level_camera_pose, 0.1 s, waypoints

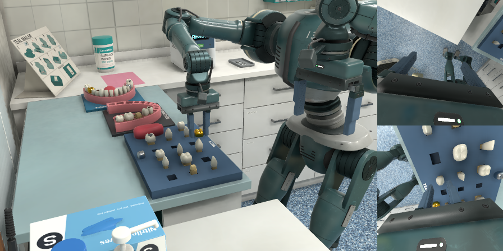R 15 444 981, 0 100 0, -94 0 -33, 33. L 252 279 665, 0 100 0, -52 0 85, 110. Base. Camera 530, -1 40 92, 100 3 0
R504611495500600500406500467033 L563570416500600500448500585110 B500500500

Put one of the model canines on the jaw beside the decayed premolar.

R504612495500600500406500467033
